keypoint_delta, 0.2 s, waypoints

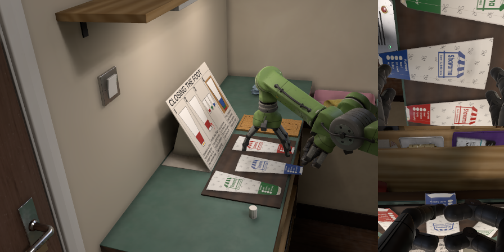R 349 746 1110, -47 86 17, -34 0 -94, 0, tips 0 0 147, 18 11 108, -18 11 108, -18 -11 109. L 224 709 1156, 0 100 0, -94 0 34, 126, tips 18 74 146, 18 -74 146, -18 -74 146, -18 74 147. Base. Camera 1572, -3 46 89, 100 6 0

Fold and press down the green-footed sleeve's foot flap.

R500500501t500501499i500500500m500500500r500500500 L500500501501501501501500501t500500500m500500500r500501500 B500525500
